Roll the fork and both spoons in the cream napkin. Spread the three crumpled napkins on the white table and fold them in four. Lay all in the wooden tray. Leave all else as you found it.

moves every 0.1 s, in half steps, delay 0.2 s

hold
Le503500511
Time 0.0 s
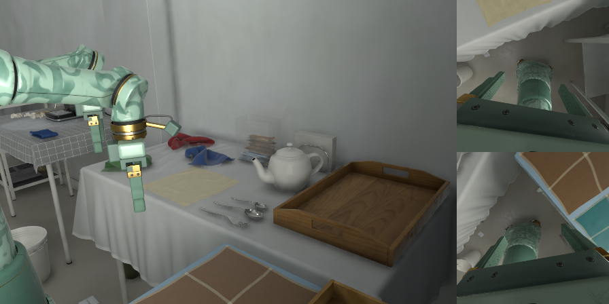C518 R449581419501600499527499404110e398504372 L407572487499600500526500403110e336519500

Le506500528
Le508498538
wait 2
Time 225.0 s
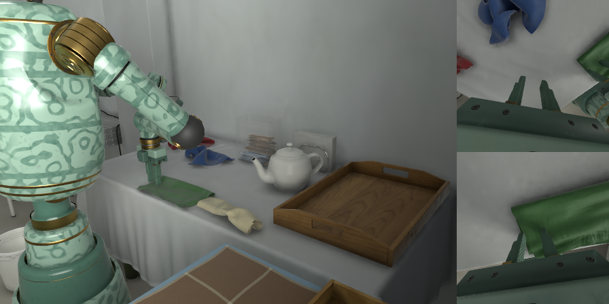C518 R429624543500600500572500431030e468564483 L428601591500600500476500403031e357545606

hold
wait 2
R499504499
hold
hold
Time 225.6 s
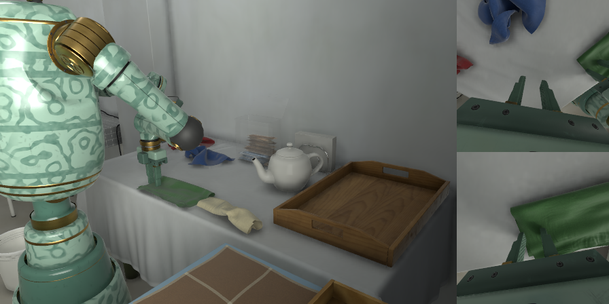C518 R429625543500600500572500431030e467564482 L428601591500600500476500403031e357545606

R500504500500500500496
hold
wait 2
R501504499500502500495
R503504497
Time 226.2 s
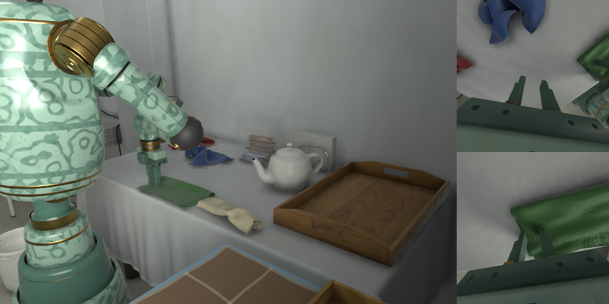C518 R429625543500600500573500431026e467564482 L428601591500600500476500403031e357545606

R503504494500500500495
hold
R504504496499500499496
R506504494
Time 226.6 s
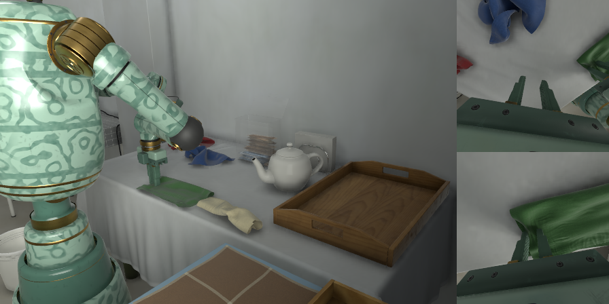C518 R429625543500600500572501431017e467564482 L427601591500600500476500403031e357545606

R506504494500500500496
R506504494
R506504494499500499496
hold
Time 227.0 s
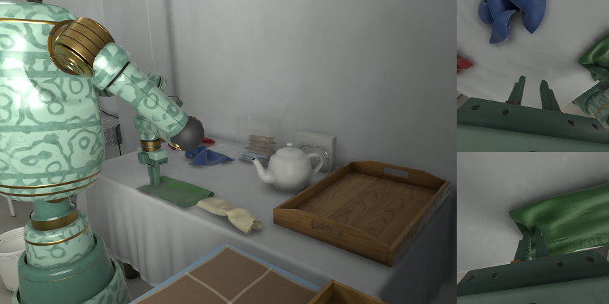C518 R430625542500600500572501431011e468564481 L427601591500600500476500403031e357545606

hold
R503504497
R504504496
hold
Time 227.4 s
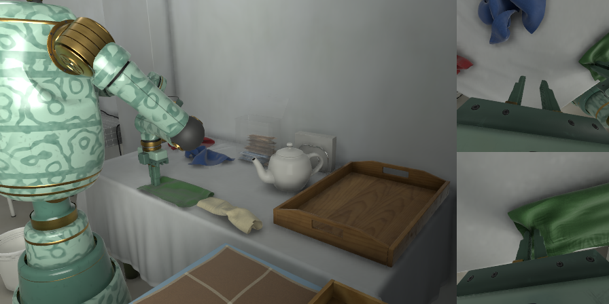C518 R430625542500600500573500431007e468564481 L427601591500600500476500403031e357545606

hold
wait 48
R504498496500500500500
R506490494501500501500
R506480494503500503500
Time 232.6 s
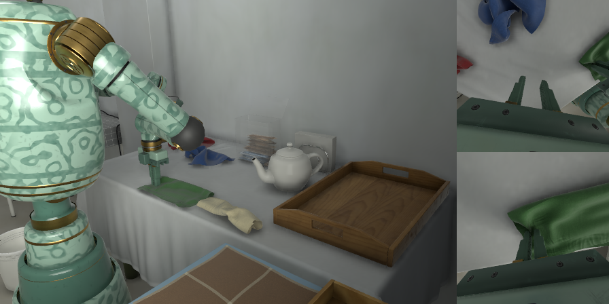C518 R430625542500600500572500431007e468564481 L428601591500600500476500403031e357545606

R507472493503500503495
R507468493503502503500
R507468493503502503500
R506476494
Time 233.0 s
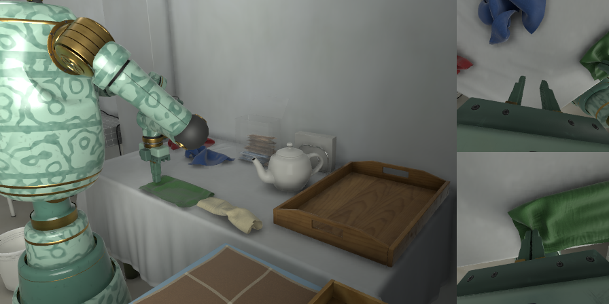C518 R432620540498600502572503431001e471562479 L428601591500600500476500403031e357545606

R503482497501498501500
R501490499
hold
hold
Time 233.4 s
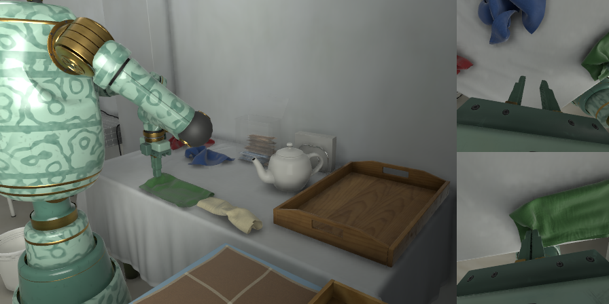C518 R433616540497600504572505431001e473560477 L428601591500600500476500403031e357545606

R499504499
R497510500
R497518500499500499500
R496522502497500497500
R496524502496500496500
